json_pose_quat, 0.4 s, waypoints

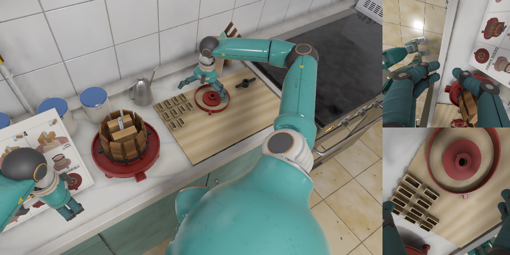R 442 -461 90, 1 1 -100, -92 -40 -2, 126, tips 0 -94 133, 12 94 134, -12 94 134. L 397 167 219, 2 -9 -100, 98 -18 4, 21, tips 0 19 146, 12 -19 147, -12 -18 147. Base. Camera 27 196 924, 33 -48 -81, -77 -63 6
{"right": {"position": [0.442, -0.461, 0.090], "rotation": [0.009, -0.835, 0.550, -0.002], "gripper": 0.126, "thumb": [0.000, -0.094, 0.133], "index": [0.012, 0.094, 0.134], "middle": [-0.012, 0.094, 0.134]}, "left": {"position": [0.397, 0.167, 0.219], "rotation": [0.041, 0.768, 0.639, -0.020], "gripper": 0.021, "thumb": [0.000, 0.019, 0.146], "index": [0.012, -0.019, 0.147], "middle": [-0.012, -0.018, 0.147]}, "base": [0.000, 0.000, 0.000]}

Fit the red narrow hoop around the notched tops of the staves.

{"right": {"position": [0.430, -0.525, 0.064], "rotation": [0.005, -0.862, 0.507, -0.005], "thumb": [0.000, -0.094, 0.132]}, "left": {"position": [0.398, 0.167, 0.219], "rotation": [0.040, 0.768, 0.639, -0.020], "middle": [-0.012, -0.019, 0.147]}}
